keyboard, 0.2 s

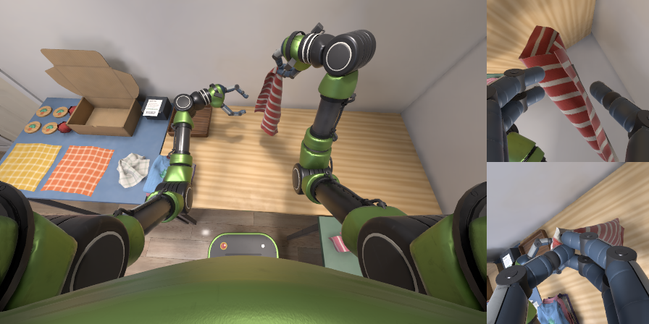R 121 377 518, -14 80 58, 81 43 -40, 0, tips 0 -2 143, 12 2 146, -12 -1 144. L -1 578 569, 91 41 5, 22 -59 78, 46, tips 0 32 145, 12 -32 146, -12 -32 146. Base. Head 0 63. Camera 829, 0 89 45, 100 0 0

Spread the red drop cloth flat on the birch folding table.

L> d15 f8 w2 k3 l2 x16 thumb 0 3 2 index 0 -2 1 middle 0 -2 1
